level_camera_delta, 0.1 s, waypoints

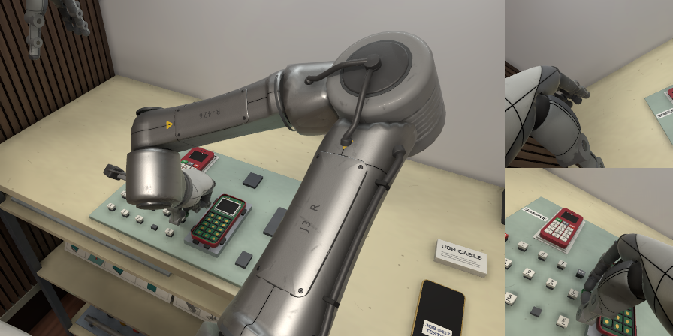R -122 581 543, -14 98 10, 49 -1 87, 0, tips 18 41 123, 19 61 125, 7 47 71, -11 45 64. L -351 305 719, 0 100 0, -32 0 -95, 104, tips 9 10 133, 25 -112 135, 7 -113 135, -11 -113 131. Camera 628, 1 65 76, 100 -2 0

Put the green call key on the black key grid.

R549499508501504498501t501505498i501495498m500500501r500499501 L501500500500500500500
